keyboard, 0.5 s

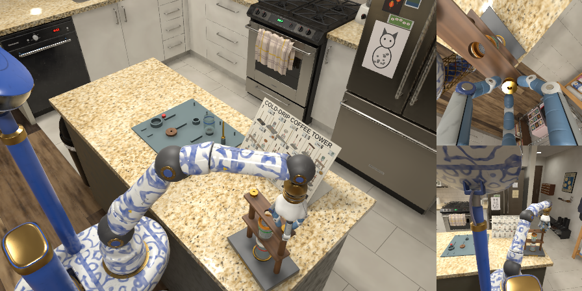R 196 873 582, -1 100 0, 75 0 -66, 33, tips 0 -25 147, 21 12 147, -22 12 147. Base. Camera 1163, 0 68 73, 100 0 0

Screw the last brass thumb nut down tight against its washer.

> q60 x1
